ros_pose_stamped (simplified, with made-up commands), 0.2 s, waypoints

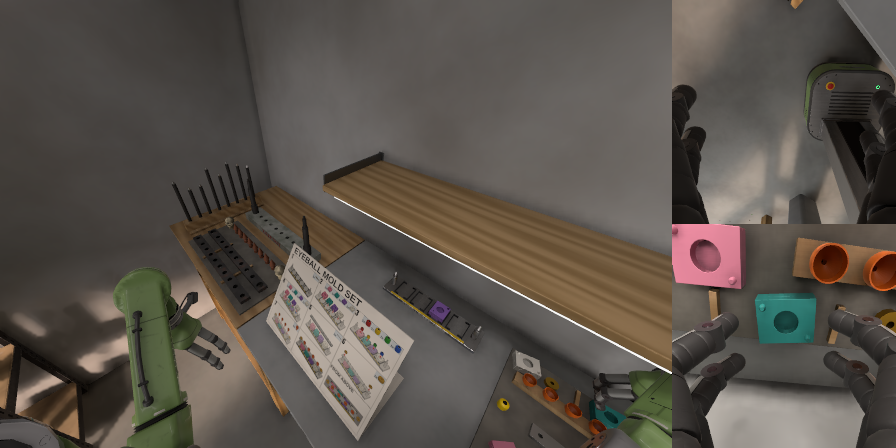R 348 -645 75, 0 0 -100, 55 84 0, 67, tips 18 -42 147, 18 41 147, -18 41 147, -18 -41 146. L 369 379 137, 0 0 -100, 0 -100 0, 126, tips 18 74 147, 18 -74 147, -18 -74 147, -18 74 147. Base. Camera 119 5 744, 80 6 -59, 7 -100 0
right_pose: {position: {x: 0.3480, y: -0.6449, z: 0.0752}, orientation: {x: 0.287, y: 0.958, z: -0.001, w: 0.001}}
right_gripper: {position: 0.0667}
right_thumb: {thumb_x: 0.0184, thumb_y: -0.0415, thumb_z: 0.1468}
right_index: {index_x: 0.0184, index_y: 0.0411, index_z: 0.1466}
right_middle: {middle_x: -0.0184, middle_y: 0.0410, middle_z: 0.1465}
right_ring: {ring_x: -0.0184, ring_y: -0.0414, ring_z: 0.1465}
left_pose: {position: {x: 0.3692, y: 0.3788, z: 0.1374}, orientation: {x: -1.000, y: 0.000, z: 0.000, w: 0.000}}
left_gripper: {position: 0.1261}
left_thumb: {thumb_x: 0.0184, thumb_y: 0.0740, thumb_z: 0.1466}
left_index: {index_x: 0.0184, index_y: -0.0741, index_z: 0.1465}
left_middle: {middle_x: -0.0184, middle_y: -0.0741, middle_z: 0.1465}
left_ring: {ring_x: -0.0184, ring_y: 0.0741, ring_z: 0.1465}
base: {forward: 0.0000, left: 0.0000, turn_left: 0.000}

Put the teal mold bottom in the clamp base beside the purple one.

right_pose: {position: {x: 0.3488, y: -0.6437, z: 0.0601}, orientation: {x: 0.287, y: 0.958, z: 0.000, w: 0.001}}
right_gripper: {position: 0.0668}
right_thumb: {thumb_x: 0.0184, thumb_y: -0.0417, thumb_z: 0.1468}
right_index: {index_x: 0.0184, index_y: 0.0412, index_z: 0.1466}
right_middle: {middle_x: -0.0184, middle_y: 0.0411, middle_z: 0.1465}
right_ring: {ring_x: -0.0184, ring_y: -0.0419, ring_z: 0.1465}
left_pose: {position: {x: 0.3692, y: 0.3788, z: 0.1375}, orientation: {x: -1.000, y: 0.000, z: 0.000, w: 0.000}}
base: {forward: 0.0000, left: 0.0001, turn_left: 0.000}
